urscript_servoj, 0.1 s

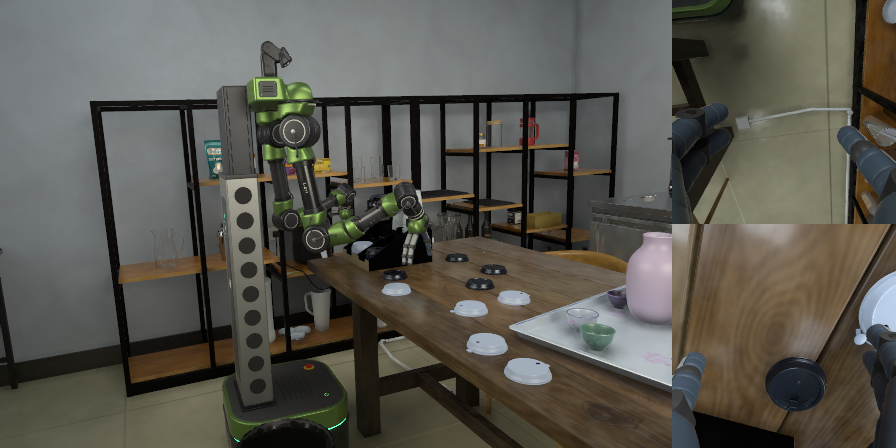R joints 34 2 119 36 -99 129, 443 -391 850, 0 0 -100, -87 -50 0, 126, tips 0 -74 145, 12 73 147, -12 73 147. L joints 16 -1 112 -36 -91 -123, 444 389 791, 0 0 -100, 17 98 0, 88, tips 0 53 146, 12 -52 147, -12 -52 147. Torso joints 561. Base. Camera -363 -1942 1276, 31 94 -17, 95 -32 -5
servoj([0.6020, 0.0334, 2.0796, 0.6316, -1.7252, 2.2450]) # right
rq_move(0) # right
set_thumb([0.000, -0.074, 0.145]) # right
set_index([0.012, 0.073, 0.147]) # right
set_middle([-0.012, 0.073, 0.147]) # right
servoj([0.2737, -0.0201, 1.9580, -0.6204, -1.5831, -2.1421]) # left
rq_move(76) # left
set_thumb([0.000, 0.053, 0.146]) # left
set_index([0.012, -0.052, 0.147]) # left
set_middle([-0.012, -0.052, 0.147]) # left
set_torso([0.561])
set_base([0.000, 0.000, 0.0000])

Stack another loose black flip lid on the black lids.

servoj([0.6024, 0.0383, 2.0896, 0.6333, -1.7368, 2.2535]) # right
set_thumb([0.000, -0.075, 0.145]) # right
set_index([0.012, 0.074, 0.146]) # right
servoj([0.2743, -0.0176, 1.9700, -0.6203, -1.5945, -2.1504]) # left
set_index([0.012, -0.053, 0.147]) # left
set_torso([0.549])
set_base([0.000, 0.000, 0.0002])
